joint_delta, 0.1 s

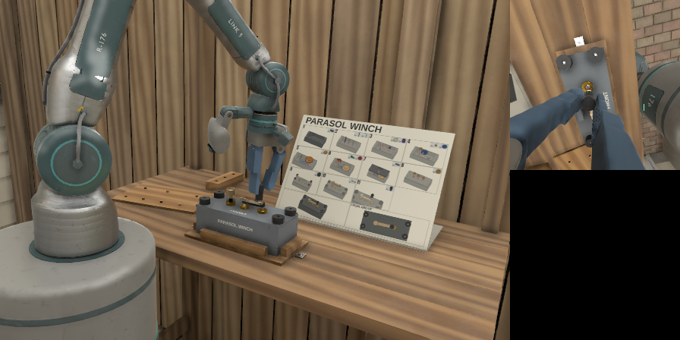R joints 18 12 126 2 45 -92, 406 -115 143, -5 4 -100, -95 29 6, 20. Torso joints 169. Base. Camera -322 -802 465, 70 66 -27, 70 -72 4

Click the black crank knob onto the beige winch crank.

R500503504500494499510
